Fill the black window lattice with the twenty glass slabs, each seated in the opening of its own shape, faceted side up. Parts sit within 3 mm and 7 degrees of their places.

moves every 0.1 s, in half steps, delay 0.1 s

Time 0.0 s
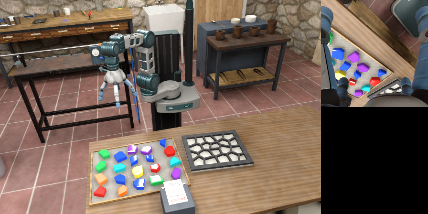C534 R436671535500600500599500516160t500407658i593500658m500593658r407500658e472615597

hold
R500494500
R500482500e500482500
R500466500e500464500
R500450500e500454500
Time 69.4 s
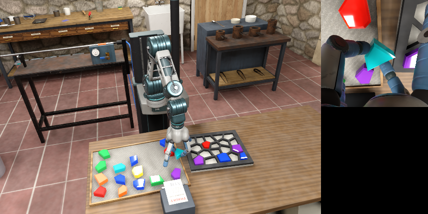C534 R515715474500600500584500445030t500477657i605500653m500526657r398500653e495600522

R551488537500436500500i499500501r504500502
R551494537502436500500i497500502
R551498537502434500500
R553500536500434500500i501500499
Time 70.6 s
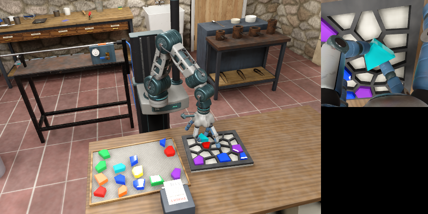C534 R547713497500600500566500575030t500477657i602500654m500526657r403500656e507598532

R551500537500436500500
R551502537500434500500
R550504535500434500500i500500499
R550506535500436500500
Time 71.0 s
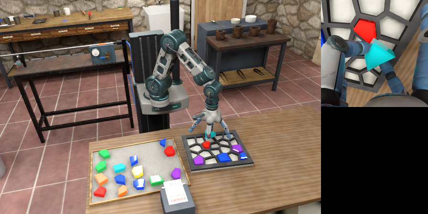C534 R558713504500600500523500597030t500477657i599500656m500526657r403500656e512599534

R548508533500440498500
R543510532500446498500i498500501
R536514526500454500500
R528520520500464500500
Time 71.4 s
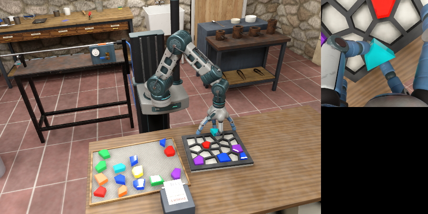C534 R567715511500600500481500598030t500477657i599500655m500526657r403500656e519601535

R518524512500476500500
R508524506
R502518501
hold
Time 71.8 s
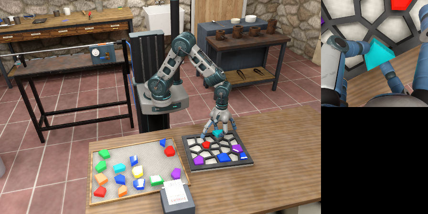C534 R570720513500600500467500594030t500477657i597500656m500526657r403500656e524603535

hold
hold
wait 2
R500500498
R501502496
